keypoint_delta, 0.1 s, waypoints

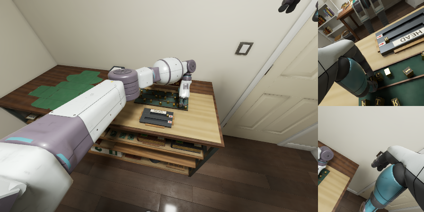R 395 43 406, 0 100 0, 20 0 98, 119, tips 21 -14 152, 30 130 154, 6 130 155. L 157 579 558, -1 100 0, 3 0 100, 3, tips 21 -40 153, 24 -73 155, 9 -54 91. Base. Head 12 47. Camera 626, 0 74 68, 100 0 0

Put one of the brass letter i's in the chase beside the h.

R500500500 L500497500500500495500500504t501489497i502510497m500500496 B500499500
